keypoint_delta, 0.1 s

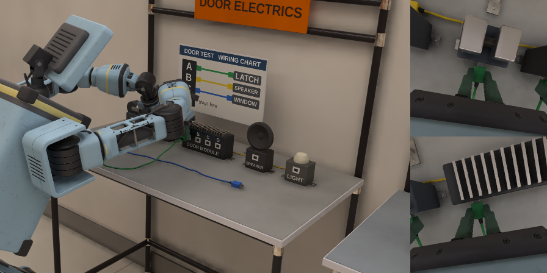R -48 660 1915, 21 94 26, 79 -1 -62, 21. L -161 662 2001, 21 94 28, 80 0 -60, 21. Base. Camera 722, 2 33 95, 100 -5 0

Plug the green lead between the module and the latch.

R505501505518499492485499517 L505501507485498515518498490 B500500500
